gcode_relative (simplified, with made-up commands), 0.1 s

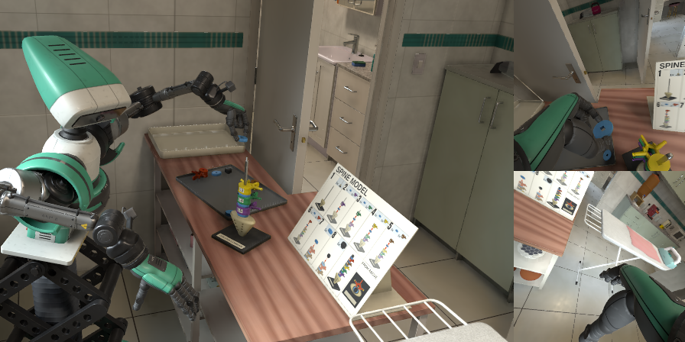R 370 -456 227, 0 0 -100, 100 0 0, 96, tips 15 -12 123, 21 106 124, 4 106 125, -13 107 122, -28 104 102. L 515 307 332, 27 -24 -93, -65 -76 0, 15, tips 16 -26 125, 15 -69 126, 7 -44 67, -10 -41 60, -22 -40 54. Base. Camera 495 -1348 958, 5 91 -41, 100 -2 7

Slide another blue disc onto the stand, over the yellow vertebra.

T2 G91 G1 X1.6 Y-19.9 Z-1.8 A0.2 B0.0 C-3.6 S0.6
